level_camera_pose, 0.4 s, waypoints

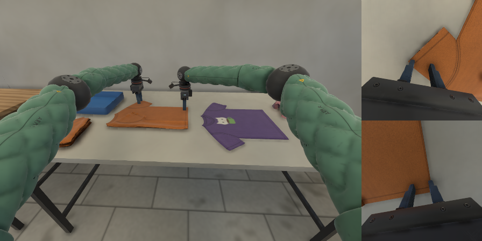R 25 427 841, 0 100 0, 3 0 100, 35. L -287 428 938, 0 100 0, -3 0 -100, 37. Base. Camera 443, 0 53 85, 100 0 0
R506607460500600500503500600035 L428607484500600500497500400037 B500500500

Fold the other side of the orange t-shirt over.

L428607484500600499497500400034
